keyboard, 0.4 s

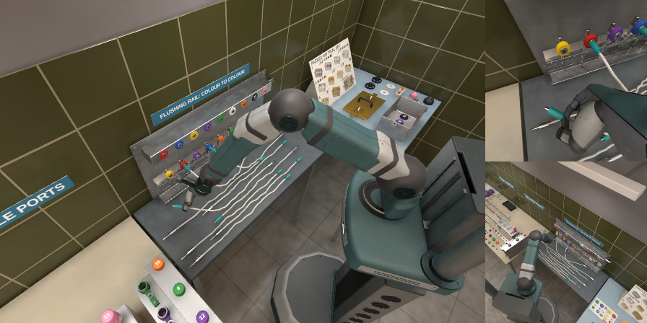R -214 866 515, -47 72 -52, -9 54 84, 0, tips 18 37 106, 19 54 108, 6 45 63. Base. Camera 983, 1 75 66, 100 -1 0

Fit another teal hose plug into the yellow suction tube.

> d2 r16 w23 k6 e15 l4
